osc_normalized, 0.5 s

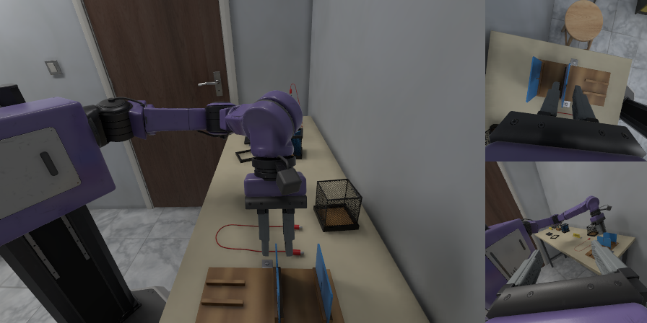R 352 -173 301, 2 100 -7, 100 -3 -4, 94. L 593 240 131, 20 -28 -94, -82 -58 0, 28. Base. Camera 749 7 444, -60 65 -47, 76 64 -9

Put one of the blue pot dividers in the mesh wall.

[0.000, 0.000, 0.000, 0.000, 0.000, 0.000, -1.00, 0.008, -0.006, -0.070, 0.000, 0.000, 0.000, 0.41, 0.000, 0.000, 0.000]
